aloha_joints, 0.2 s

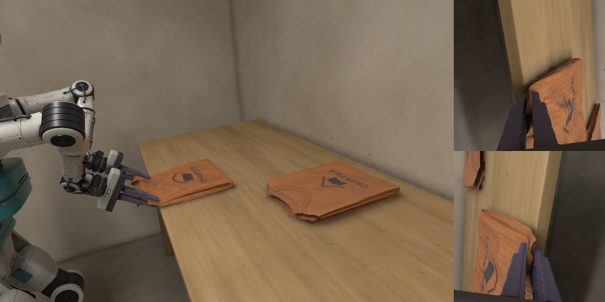R joints 98 17 -137 121 -163 80 44, 515 -101 815, 84 1 -54, -54 0 -84, 9. L joints 99 19 -139 122 -165 79 45, 514 115 815, 84 -1 -55, 55 0 84, 9. Torso joints 308. Base. Camera 472 -1069 1284, 30 90 -32, 93 -35 -10
[1.731, 0.328, -2.421, 2.136, -2.872, 1.378, 0.780, 0.07, 1.706, 0.294, -2.385, 2.110, -2.850, 1.403, 0.766, 0.07, 0.308, 0.000, 0.000, 0.000]

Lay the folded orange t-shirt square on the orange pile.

[1.761, 0.336, -2.406, 2.147, -2.822, 1.351, 0.751, 0.04, 1.738, 0.306, -2.367, 2.123, -2.792, 1.371, 0.734, 0.04, 0.308, 0.000, 0.000, 0.000]
